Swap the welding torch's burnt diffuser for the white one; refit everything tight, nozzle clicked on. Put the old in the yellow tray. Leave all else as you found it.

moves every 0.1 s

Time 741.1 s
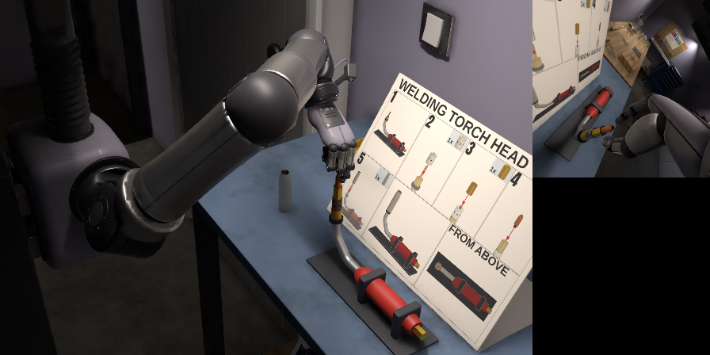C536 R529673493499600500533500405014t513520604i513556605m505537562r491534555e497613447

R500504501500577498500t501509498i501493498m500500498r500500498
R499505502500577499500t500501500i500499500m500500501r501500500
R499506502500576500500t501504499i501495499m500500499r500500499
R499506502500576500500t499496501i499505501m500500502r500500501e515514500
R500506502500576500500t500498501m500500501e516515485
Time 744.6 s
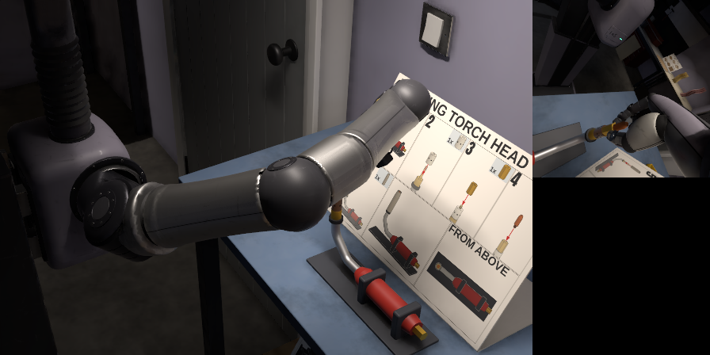C536 R529681493500600499408501539002t512529604i515550605m505537555r492534550e508634428

R497499501500420500500
R497499501500418500500t503515495m500501498r500501498
R498499500500418501500e497483543
R498499500499418501500e488473535
R498499500499418500500e477460529
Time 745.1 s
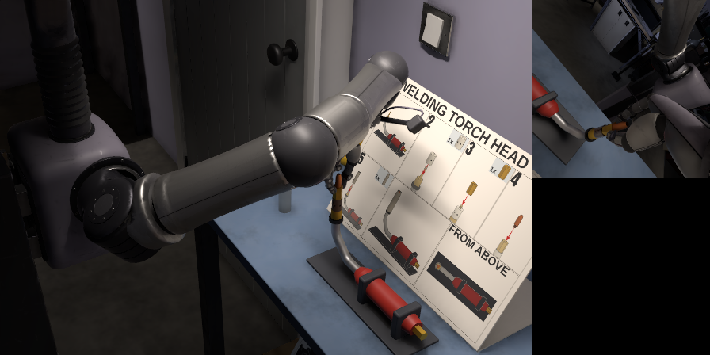C536 R529681493501600501422501438002t512529604i515550605m505538553r492535547e510630446

R498499500499418500500t503515495i500487495r500501499e467452522
R499499499499417500500e458448513
R500499498499417500500e462457497
R500499498499417500500
R500499498499417500500e486490458
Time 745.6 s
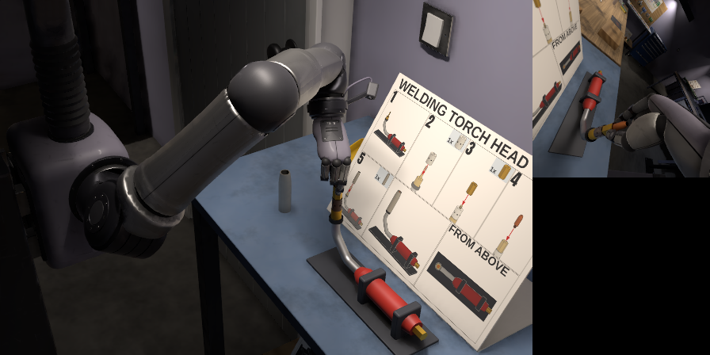C536 R529681493500600501520501402002t514529604i513551605m505538553r492536547e498614450

R500499499499418500500
R501499499499418500500
R500499500500418500500e501529426
R500499501500417500500e505549419
R500499501501417500500e507568419
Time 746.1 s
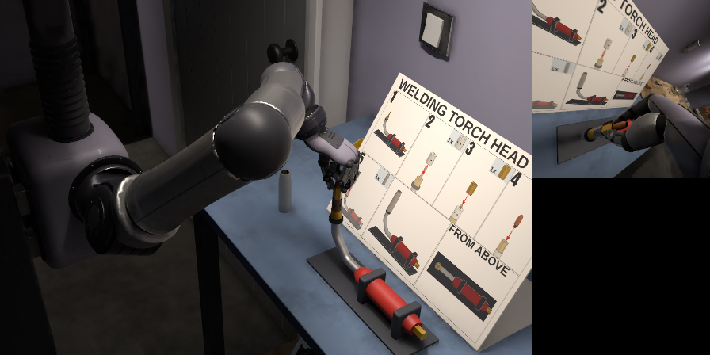C536 R529680493499600500596501473002t514529604i513550605m505538553r492536547e496619426

R501499501501417499500e504577427
R500499501501418499500
R500499502501419498500
R500499502501423498500
R500499502501442498500
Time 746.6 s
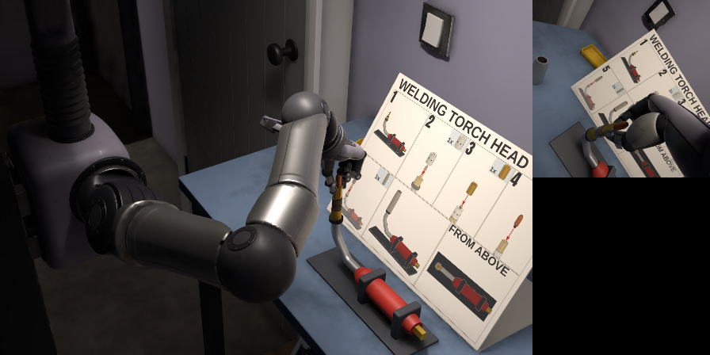C536 R529680493498600499569502572002t514529604i513551605m505538553r492536547e496644404

R500499502501465498500
R500499502t500514495i502485495
hold
hold
hold
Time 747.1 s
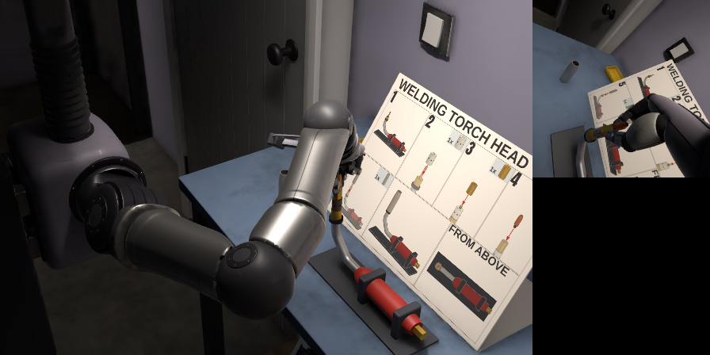C536 R530680493500600500544500590002t513529604i513550605m505538553r492536547e496647402

R500499501500501500500t500513496i502489496
R500499501500503500500t500505499i501496499
R499499501500510500500t500499500i500501500
R499500501500520500500t500498500i500502500
R499500500499538500500t500497500i499503500
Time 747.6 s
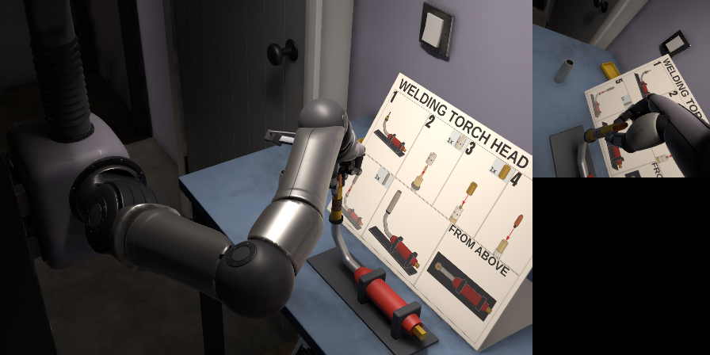C536 R530680493500600500554500584006t513526605i513552605m505538553r492536547e496647402

R499500500499556500500t500497500i499504500
R499500501500569500500t500496500i500505500m500500502r500499504
R499499501501577499500m500499506e508449542
R499498501501580498500i500501500m500499504r500500505
R499498501501581498500m500500505r500499505
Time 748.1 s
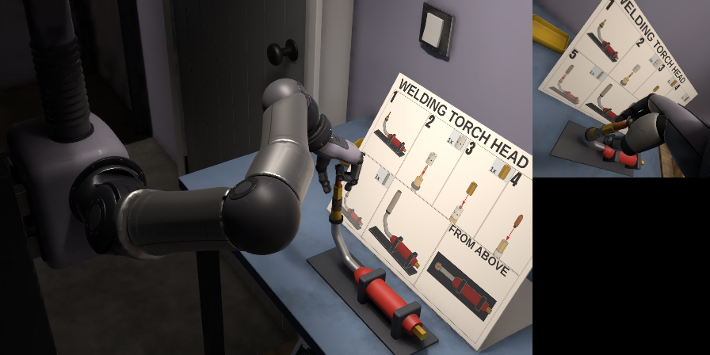C536 R529681493498600499598502518012t513522605i513557605m505537557r492535550e498632413

R499498501500581498500m500501503r500499504
R499499502500581498500m500501503r500499503
R499499502499581499500m500500502
R498499502499581499500m500500502r500500501e497478567
R498499501499581499500e492480562
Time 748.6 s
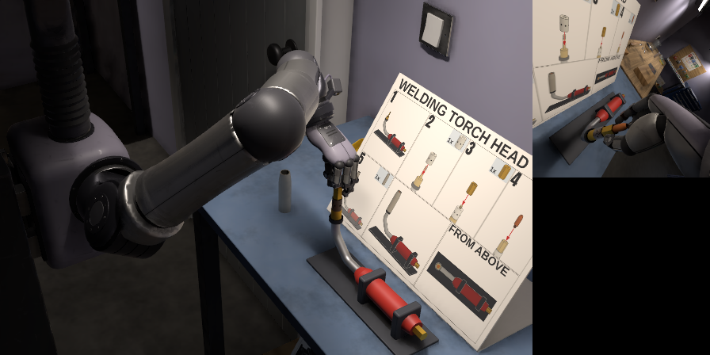C536 R529681493499600500554501416012t513522605i513556605m505537561r492534555e500618439

R498499502499580499500
R498498502499580499500m500500501
R499499502500580499500
R499499501500580500500
R499499501500580500500
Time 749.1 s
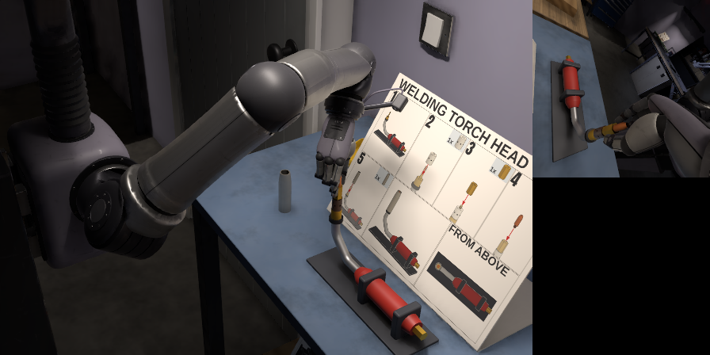C536 R529680493500600501452501413012t513522605i513556605m506537562r492534555e501617455

R499499501500580500500m500499501
R499499501500581500500e511513475
R500499501500581500500e515521454
R499499500500581501500e516531436
R499499500500581501500e512540424
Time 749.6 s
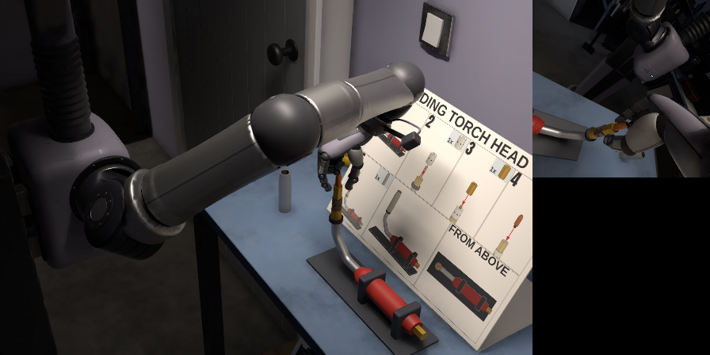C536 R529681493502600500400502501011t513522605i513556605m506536563r492534555e505623444

R499499500500581502500e503542421
R499498500501581501500
R499498500501578501500e481526431
R498497501501559500500m499501500
R498498502502536501500
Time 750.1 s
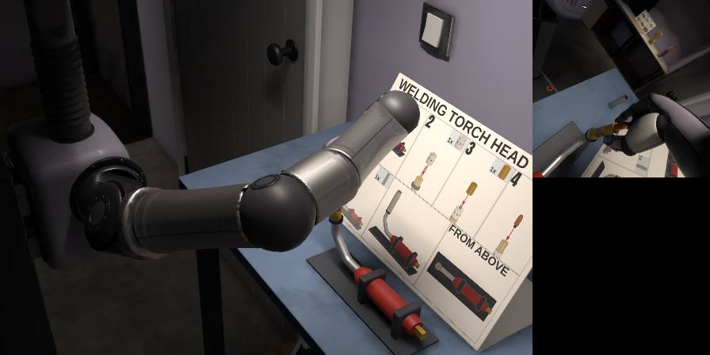C536 R529680493500600499440501580012t513522605i513556605m505536563r492534555e503634417

hold
hold
R499500501500501499500
hold
hold
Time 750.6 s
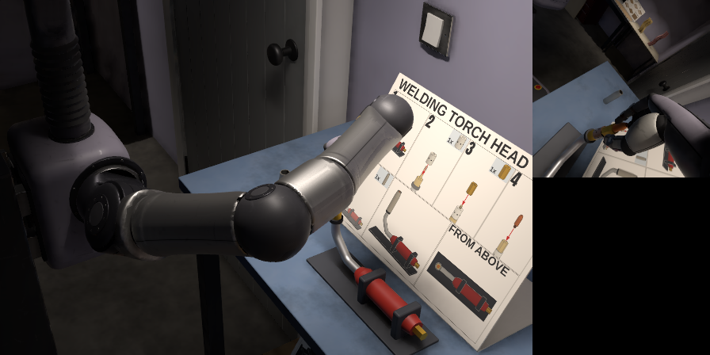C536 R529680493500600500452500588012t513522605i513556605m505537563r492534555e501635414

R499499500t500504500i500497500m501500500
R499499500500499500500t500506500i500495500
hold
R499499500500498500500t500506500i501495500
Rt500502500i501495500
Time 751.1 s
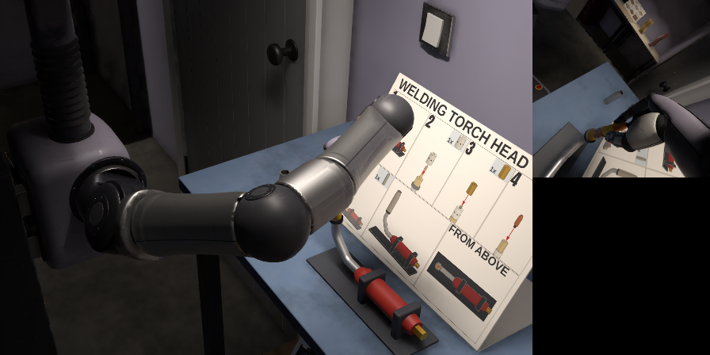C536 R529680493500600500451500587004t513527605i513552606m506537563r492534555e501636414

R499500501500498500500t500502499i500498499
R499500501500498500500t500507497i501493497m500499499
R499500501500495500500t501513496i502489496m500500497r500500497
R499499500500487500500t501516495i502487495
R499499501499475500500t501515495m500500497
